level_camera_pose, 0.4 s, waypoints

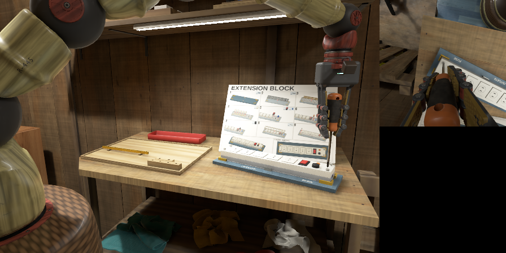R 380 165 678, 0 100 0, -99 0 16, 26. Base. Camera 1130, 0 21 98, 100 2 0
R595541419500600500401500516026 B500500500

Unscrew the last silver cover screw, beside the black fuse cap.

R596541418500600500454500589000
